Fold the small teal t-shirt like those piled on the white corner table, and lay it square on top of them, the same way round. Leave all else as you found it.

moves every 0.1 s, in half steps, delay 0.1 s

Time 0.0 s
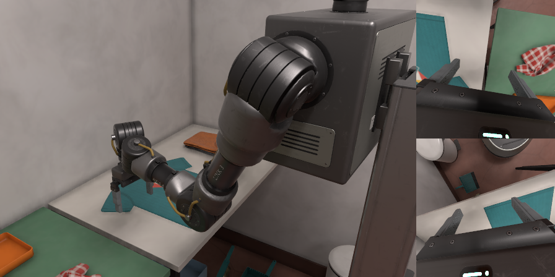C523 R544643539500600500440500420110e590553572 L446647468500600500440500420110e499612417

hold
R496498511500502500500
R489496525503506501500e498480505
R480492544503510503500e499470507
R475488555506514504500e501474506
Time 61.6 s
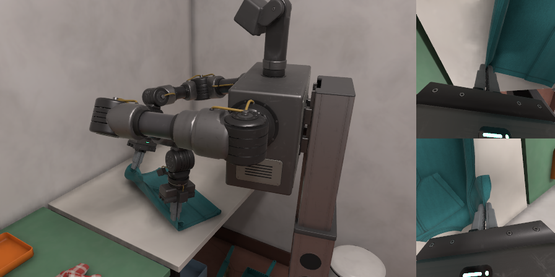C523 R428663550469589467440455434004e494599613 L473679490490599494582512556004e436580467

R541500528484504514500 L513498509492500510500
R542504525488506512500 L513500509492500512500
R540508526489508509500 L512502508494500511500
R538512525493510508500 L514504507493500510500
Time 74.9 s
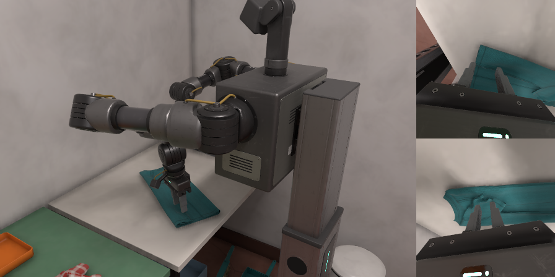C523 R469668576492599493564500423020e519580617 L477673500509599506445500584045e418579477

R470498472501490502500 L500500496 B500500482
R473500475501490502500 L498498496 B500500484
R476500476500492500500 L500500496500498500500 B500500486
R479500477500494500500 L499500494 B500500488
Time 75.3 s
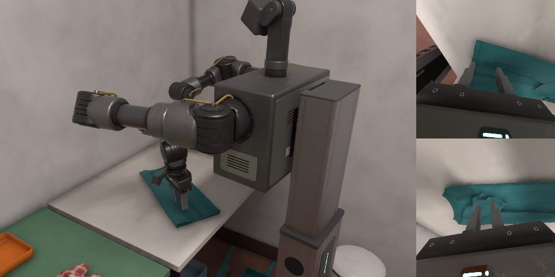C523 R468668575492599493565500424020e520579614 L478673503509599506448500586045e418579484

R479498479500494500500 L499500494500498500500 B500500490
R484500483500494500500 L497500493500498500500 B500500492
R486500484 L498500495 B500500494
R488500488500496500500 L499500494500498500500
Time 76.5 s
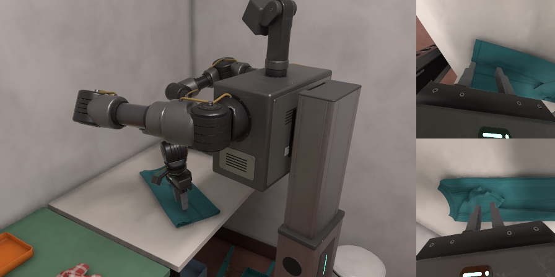C523 R465668572492599493568500426020e518579609 L478673504509599505449500586045e417580487

R522500475500504500500 L499502492501500502500
R524500471 L499502492503502501500
R527500468500504500500 L500502491503502501500
R530500464500504500500 L500504491
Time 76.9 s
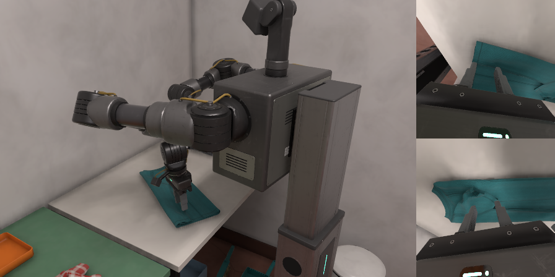C523 R468668568492599493566500425040e518580609 L478674503509599506449499586040e417580487

R532500459500506500500 L500506489503500501500
R535502456500506500500e492492493 L500506489
R536502453500506500500e488484488 L499506487503502503500
R538502452500506500500e484486483 L499506487
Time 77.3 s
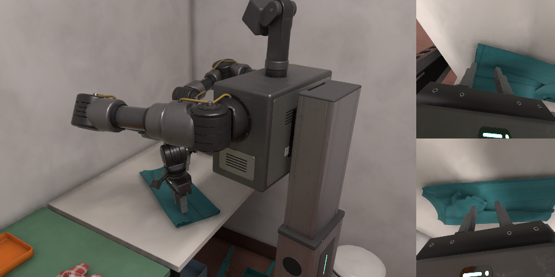C523 R474668561492599493563500423040e517581609 L478675501508599508449498586040e416582485

R538500448499508498500e483494481 L500506489503502503500
R540504447499508498500 L500510491
R539504445500508500500 L499510492503500503500e503498507
R538504443500508500500e475496470 L499510494e507486515
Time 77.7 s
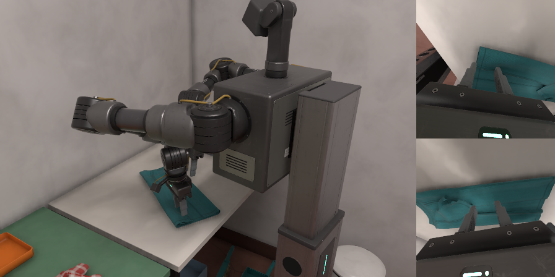C523 R481669551492599494559500420040e514579605 L478676499507599509450495587040e416584485

R537504441500508500500e467484462 L500510496503502503500e504488514
R539506441500508500500e468488458 L501510497e502504504
R535506442500508500500 L500510496e498512496
R535506440499508498500 L499512498
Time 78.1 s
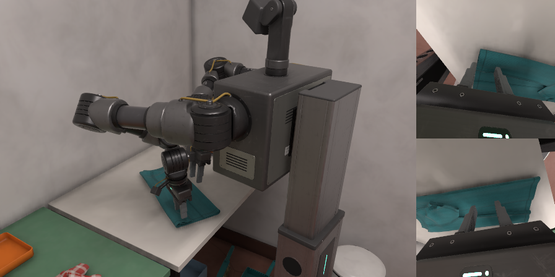C523 R488670541491599495555501417040e509578599 L478678498506599511451493587040e417583487

R533506441499508498500 L502512499
R534506443500508500500 L502512499
R534510443501506502500 L501512497
R531512442503504503500 L501514497
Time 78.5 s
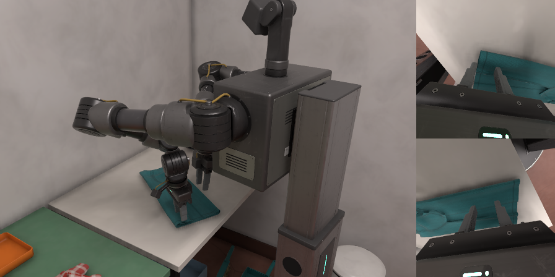C523 R496671529491599495550500413040e503580589 L478680497506599511451493587040e417586486

R528516441505502502500 L502514499
R525520443505500502500 L500514500
R522526451506500504500 L500512500
R518530457506500504500 L502512499
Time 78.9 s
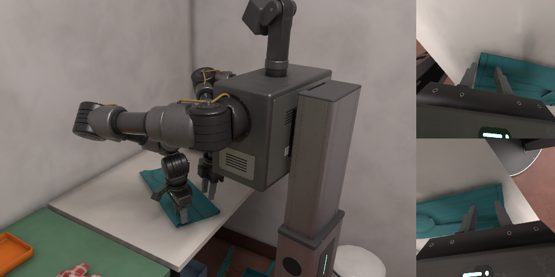C523 R501674518489599498549504413040e497583576 L478683497506599511451493587040e417589485

R513530470 L502510499
R509530481503500501500 L500510500
R507532490 L500510500
R504534494 L500510500
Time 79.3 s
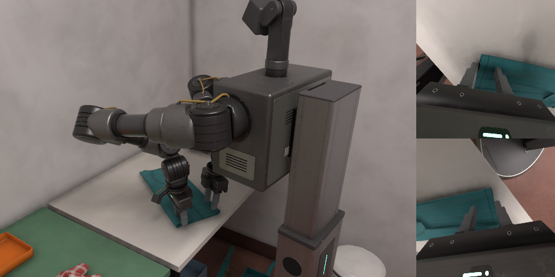C523 R503680512488599501549507413040e495588565 L478685497506599511451493587040e417591484

R503534497 L500508500
R501530497 L500508500
R502524499 L500508500
R500516500 L500508500
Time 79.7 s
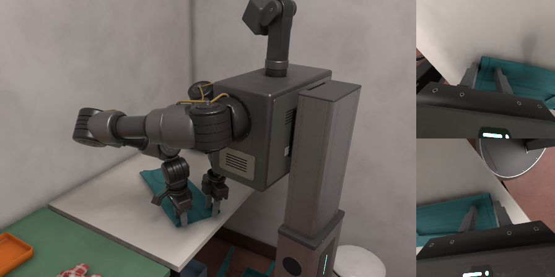C523 R504686512488599501549507413040e495594564 L478687497506599511451493587040e417593483

R500510500 L500508500
R500508500 L500508500
hold
L500504500
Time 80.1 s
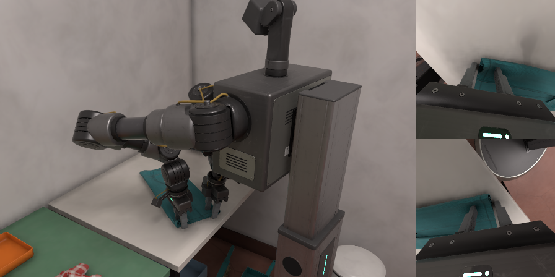C523 R503688512487599501549507413040e496596564 L478688497505599511451493587040e417594482

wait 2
R500504500500500500496 L501504502500500500497
R499504503500500500494 L499504503
hold
R498504505500500500494 L497504503499500498494
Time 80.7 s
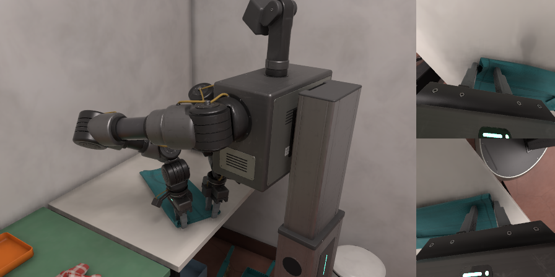C523 R504688511487599501549507413037e496596564 L478688497505599511451493587037e417595482

R497504503 L498504505
R497504503499500498497 L497504503499500498497
R498504505 L498504505500500500500
R498504505498500501497 L499504503500500500497
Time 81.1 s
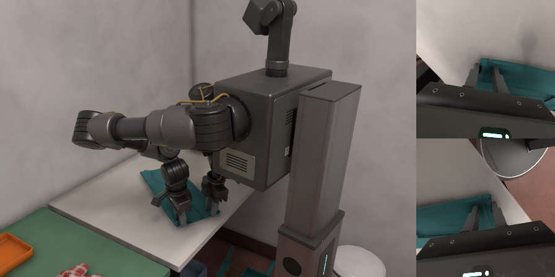C523 R503688512487599502549508413028e496596564 L477688498506599511451493587028e417594482

L498504505
R498504505500500500497 L499504503499500498497
L498504505
R497504503499500498497 L499504503500500500497
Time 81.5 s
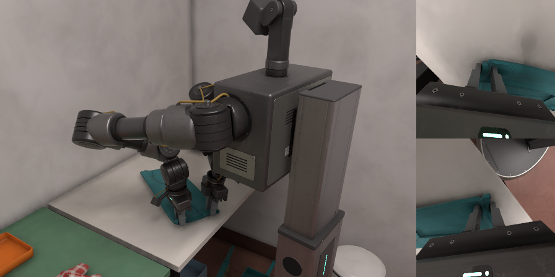C523 R503688513487599501549508413022e496596565 L477688498505599512451492587022e417594482

R498504505 L497504503
R498504505498500501496 L499504503498500501497
R498504505 L498504505
R499506503500500500497 L497504503499500498497
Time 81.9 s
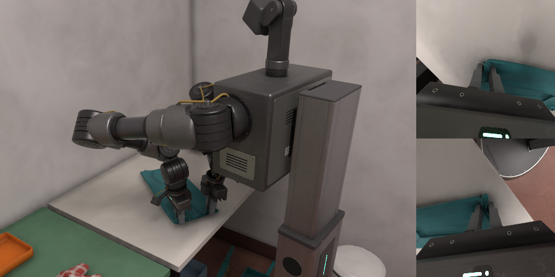C523 R502688514487599501549507413016e496596566 L477688499505599511451492587016e417594482

R498506505 L497504503
R497506503499500498493 L497504503499500498493
R496506506499500498493 L498504505500500500493
R498506505 L498506505
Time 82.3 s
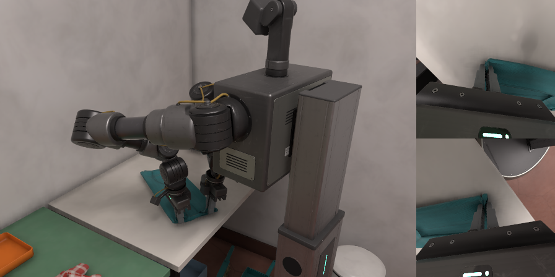C523 R502688514487599501549507413007e496595567 L476688500506599511451493587005e416594481

L497506503
R498506505 L497506503
L497506503500500500490
hold
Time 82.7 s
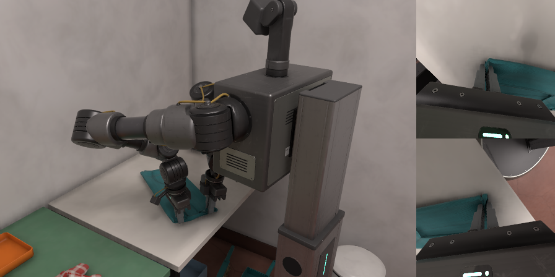C523 R502688514488599501549507413007e497595568 L476688500506599512451492587004e416593481

hold
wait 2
R499500503 L498498501
R499492503 L498492501
R499484503 L498484501
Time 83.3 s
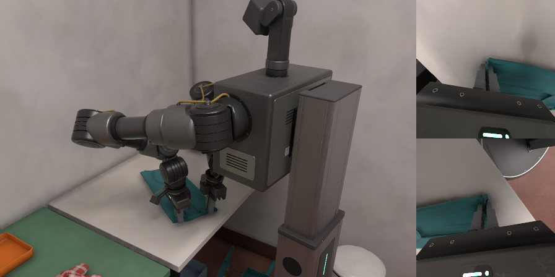C523 R502688515488599501549507413007e497595568 L476687500506599512451492587004e416593481

R499478503 L498478501
R499474503 L499474503498500501500
R499472503e495470502 L501472502
R498470505e495464502 L498468505
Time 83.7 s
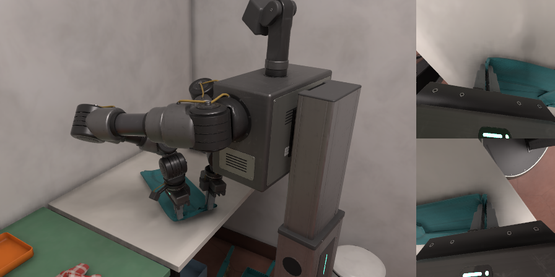C523 R501683515488599501549507413007e496592568 L476683501505599511451493587004e416590483

R496468506e496466506 L498466505499500498500
R496464506 L495464509
R497462508 L495462509
R494460511e498450510 L494460511
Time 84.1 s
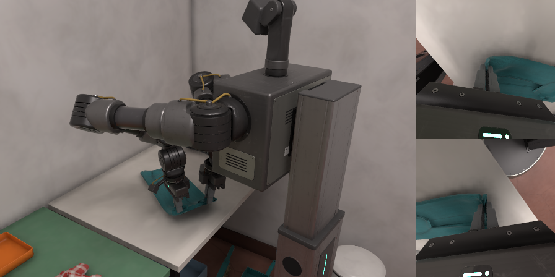C523 R501678516488599501549507413007e496586569 L475678502506599511451493587004e416583484

R493458514 L495458513
R490456516497500499500e504432514 L492458517e503444507
R490454518e508440523 L489456518497500499500
R488454523 L488454521
